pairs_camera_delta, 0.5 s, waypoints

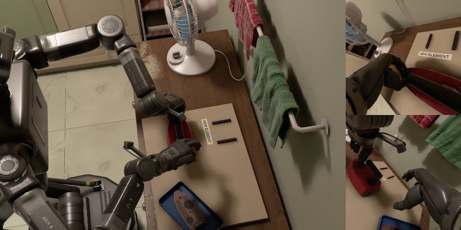R 40 136 1355, 36 32 88, 70 -72 -2, 80, tips 15 -1 125, 24 94 125, 6 94 125, -10 40 66, -22 39 59. L 12 8 1547, 6 58 82, -53 71 -46, 22, tips 15 -28 124, 24 -65 125, 6 -66 124, -10 -40 62, -21 -40 57. Camera 1343, -6 -58 -82

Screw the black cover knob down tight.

R: position x=+0 y=-1 z=+0 thumb thumb_x=+0 thumb_y=+0 thumb_z=+0 index index_x=+0 index_y=+0 index_z=+0 middle middle_x=+0 middle_y=+0 middle_z=+0 ring ring_x=+0 ring_y=+0 ring_z=+0 little little_x=+0 little_y=+0 little_z=+0 | L: position x=+0 y=-1 z=+2 rotation rx=+4.0 ry=+35.6 rz=+50.6 grip=-15 thumb thumb_x=+0 thumb_y=-4 thumb_z=-1 index index_x=+0 index_y=+1 index_z=+0 middle middle_x=+0 middle_y=+0 middle_z=+0 ring ring_x=+0 ring_y=-1 ring_z=-4 little little_x=+0 little_y=-1 little_z=-4
